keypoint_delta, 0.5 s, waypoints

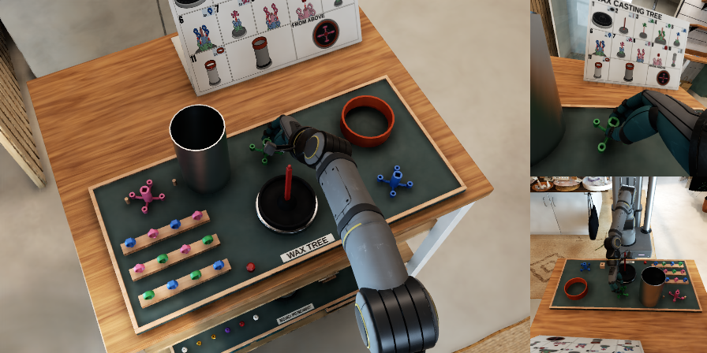R 2 908 563, -52 85 5, 10 1 99, 11, tips 13 27 105, 20 51 106, 5 51 105. Base. Camera 968, 0 88 47, 100 1 0

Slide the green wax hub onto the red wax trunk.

R510386477510501480497501456t501513496i499492497m500496499 B500500500
